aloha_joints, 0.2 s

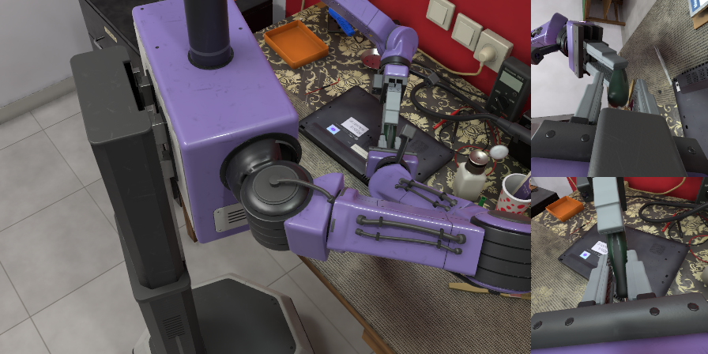R joints 99 40 43 127 -50 34 115, 420 11 174, 45 80 -39, 87 -49 0, 21. L joints 84 39 65 82 147 82 -49, 442 55 182, -47 -83 -31, 16 27 -95, 40. Torso joints 785. Base. Camera -107 -685 1096, 21 59 -78, 94 -34 -1
[1.468, 0.684, 1.126, 1.430, 2.558, 1.424, -0.860, 0.43, 1.721, 0.705, 0.749, 2.217, -0.868, 0.599, 2.014, 0.22, 0.785, 0.000, 0.000, 0.000]

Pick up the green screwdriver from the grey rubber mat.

[1.433, 0.682, 1.165, 1.459, 2.544, 1.371, -0.819, 0.43, 1.720, 0.705, 0.749, 2.217, -0.869, 0.600, 2.014, 0.00, 0.785, 0.000, 0.000, 0.000]
